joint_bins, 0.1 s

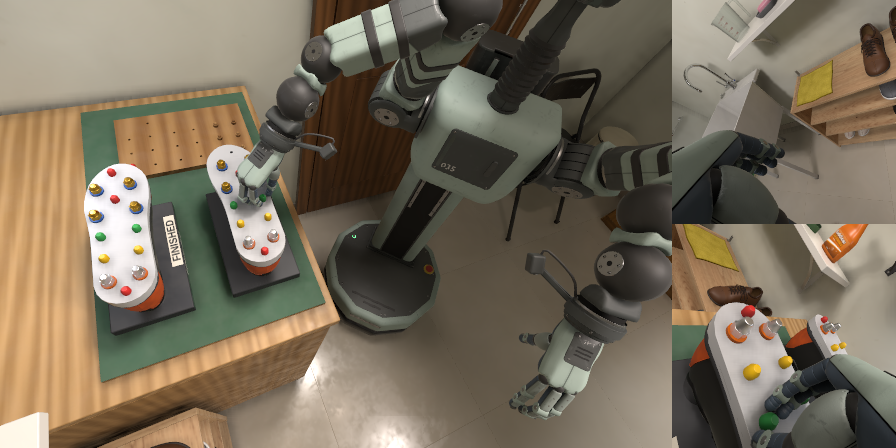R joints 161 -16 -52 130 -38 -7 -1, 416 -366 186, 1 -1 -100, 94 -34 1, 18, tips 12 20 104, 19 49 106, 5 52 105, -9 35 51. L joints 150 21 49 97 55 -18 -17, 545 137 249, 0 0 -100, -100 0 0, 81, tips 13 10 103, 18 -89 104, 3 -89 105, -11 -90 102. Torso joints 681. Base. Camera 750 -158 737, -53 -8 -84, -38 91 15

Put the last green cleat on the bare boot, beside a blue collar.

129 127 128 127 128 126 128 98 128 129 128 128 130 127 128 128 128 128 128 128 128 128 128 128 128 128 128 255 128 128 128 128 128 128 128 128 128 128 128 128 128 128 128 128
